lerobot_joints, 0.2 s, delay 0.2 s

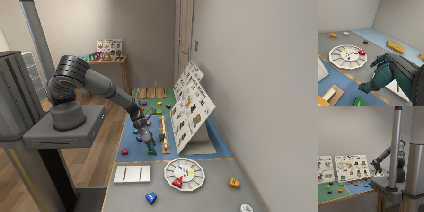R joints -127 -55 -125 127 63 -74 -7, 463 -104 856, 41 -2 -91, 6 -100 5, 37, tips 12 5 104, 13 73 106, 6 37 62. Torso joints 579. Base. Camera 484 -692 1386, 0 88 -47, 100 -2 -2
{"j1.pos": -126.8, "j2.pos": -55.3, "j3.pos": -124.5, "j4.pos": 126.8, "j5.pos": 62.7, "j6.pos": -73.7, "j7.pos": -6.6, "grip.pos": 46, "thumb_x.pos": 12.3, "thumb_y.pos": 5.1, "thumb_z.pos": 104.3, "index_x.pos": 12.6, "index_y.pos": 73.1, "index_z.pos": 105.6, "middle_x.pos": 5.7, "middle_y.pos": 36.9, "middle_z.pos": 61.7, "t1.pos": 579.1, "forward.pos": 0.0, "left.pos": 0.0, "turn_left.pos": 0.0}

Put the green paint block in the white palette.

{"j1.pos": -126.6, "j2.pos": -54.0, "j3.pos": -122.7, "j4.pos": 135.2, "j5.pos": 61.5, "j6.pos": -70.8, "j7.pos": -10.9, "grip.pos": 47, "thumb_x.pos": 12.4, "thumb_y.pos": 5.1, "thumb_z.pos": 104.2, "index_x.pos": 12.7, "index_y.pos": 73.3, "index_z.pos": 105.2, "middle_x.pos": 5.7, "middle_y.pos": 36.9, "middle_z.pos": 61.8, "t1.pos": 579.1, "forward.pos": 0.1, "left.pos": -0.1, "turn_left.pos": 0.0}
